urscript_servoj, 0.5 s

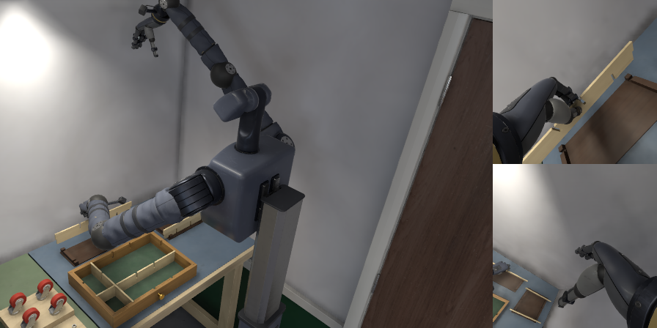R joints 134 -7 -94 9 -84 96 -164, 629 -84 815, 0 0 -100, 100 0 0, 96, tips 15 -12 123, 21 106 124, 4 106 125, -13 107 122, -28 104 102. L joints 46 26 -64 64 36 -31 23, 675 142 110, 16 -6 -99, -92 36 -17, 0, tips 16 -42 124, 21 -61 127, 4 -54 124, -9 -33 67, -20 -33 62. Torso joints 925. Base. Camera -648 1026 1301, 49 -72 -49, -78 -61 12
servoj([2.3396, -0.1239, -1.6481, 0.1500, -1.4607, 1.6782, -2.8674]) # right
rq_move(0) # right
set_thumb([0.015, -0.012, 0.123]) # right
set_index([0.021, 0.106, 0.124]) # right
set_middle([0.004, 0.106, 0.125]) # right
set_ring([-0.013, 0.107, 0.122]) # right
set_little([-0.028, 0.104, 0.102]) # right
servoj([0.8022, 0.4577, -1.1204, 1.1175, 0.6312, -0.5425, 0.4023]) # left
rq_move(254) # left
set_thumb([0.016, -0.042, 0.124]) # left
set_index([0.021, -0.061, 0.127]) # left
set_middle([0.004, -0.054, 0.124]) # left
set_ring([-0.009, -0.033, 0.067]) # left
set_little([-0.020, -0.033, 0.062]) # left
set_torso([0.925])
set_base([0.000, 0.000, 0.0000])

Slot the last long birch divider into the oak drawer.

servoj([2.3377, -0.1312, -1.6274, 0.1355, -1.4824, 1.6802, -2.8736]) # right
servoj([0.8610, 0.5323, -1.0906, 1.3038, 0.6620, -0.7051, 0.4351]) # left
rq_move(255) # left
set_thumb([0.016, -0.059, 0.116]) # left
set_index([0.021, -0.054, 0.125]) # left
set_middle([0.005, -0.044, 0.118]) # left
set_little([-0.019, -0.033, 0.062]) # left
set_base([0.000, 0.000, 0.0006])
